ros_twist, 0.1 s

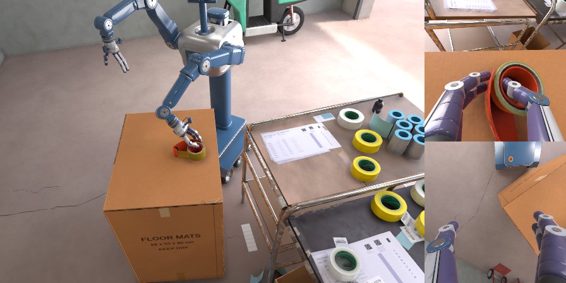R 557 -279 1083, 0 0 -100, 0 100 0, 126, tips 0 -75 146, 12 74 147, -12 74 147. L 654 300 840, -14 71 -69, 92 35 17, 19, tips 0 19 146, 12 -15 147, -12 -21 146. Camera 1554 967 1915, -61 -39 -69, -51 86 -4

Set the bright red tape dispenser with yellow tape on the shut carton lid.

right_twist: {linear: {x: 0.000, y: 0.000, z: 0.000}, angular: {x: 0.00, y: 0.00, z: 0.00}}
right_gripper: {position: 0.126}
right_thumb: {thumb_x: 0.000, thumb_y: 0.000, thumb_z: 0.000}
right_index: {index_x: 0.000, index_y: 0.000, index_z: 0.000}
right_middle: {middle_x: 0.000, middle_y: 0.000, middle_z: 0.000}
left_twist: {linear: {x: 0.000, y: 0.000, z: 0.000}, angular: {x: 0.00, y: 0.00, z: 0.00}}
left_gripper: {position: 0.027}
left_thumb: {thumb_x: 0.000, thumb_y: 0.021, thumb_z: 0.003}
left_index: {index_x: 0.000, index_y: -0.024, index_z: 0.002}
left_middle: {middle_x: 0.000, middle_y: -0.024, middle_z: 0.001}
